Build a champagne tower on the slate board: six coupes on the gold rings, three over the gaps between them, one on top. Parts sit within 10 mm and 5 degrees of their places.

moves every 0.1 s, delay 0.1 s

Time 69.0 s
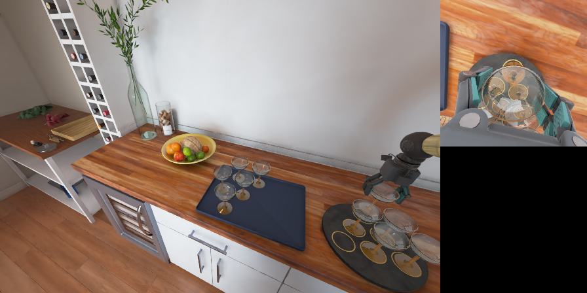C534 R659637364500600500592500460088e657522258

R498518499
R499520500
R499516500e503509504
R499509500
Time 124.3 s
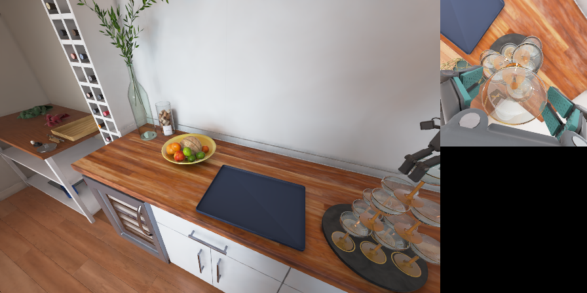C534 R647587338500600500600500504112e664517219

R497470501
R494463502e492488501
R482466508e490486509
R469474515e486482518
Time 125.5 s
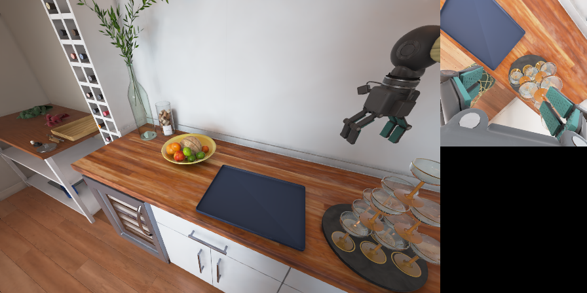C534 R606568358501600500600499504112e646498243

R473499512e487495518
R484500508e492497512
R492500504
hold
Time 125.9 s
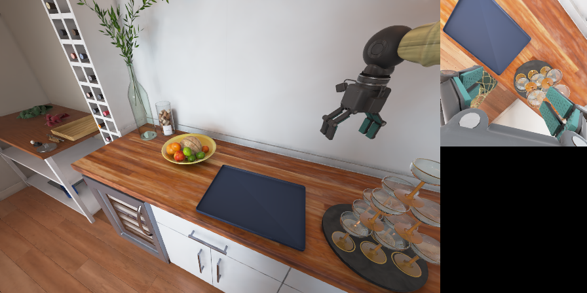C534 R595568363500600500600500504112e640495252

hold
hold
hold
hold
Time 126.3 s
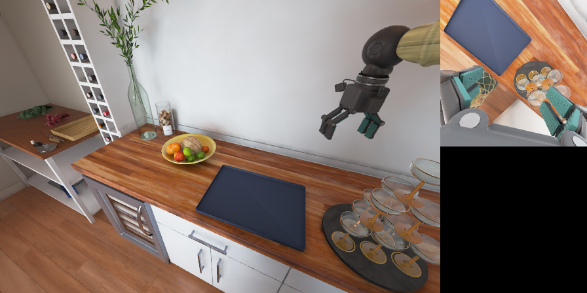C534 R595568363500600500600500504112e640495252

R500500500
hold
hold
R500500500
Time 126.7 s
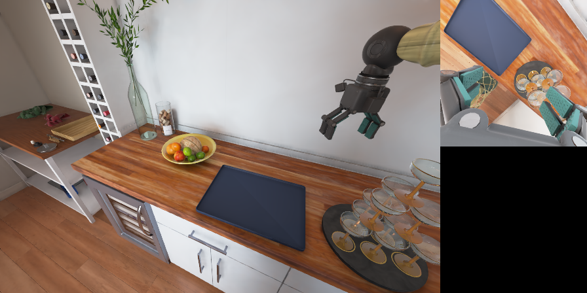C534 R595568363500600500600500504112e640495252

hold
hold
hold
hold
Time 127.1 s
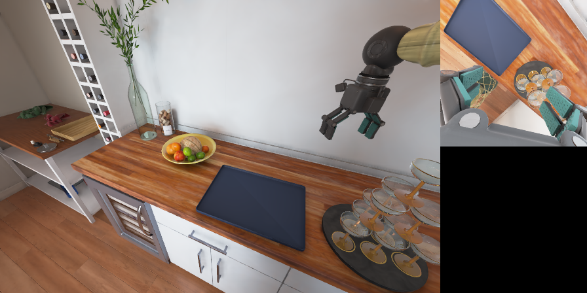C534 R595568363500600500600500504112e640495252

done
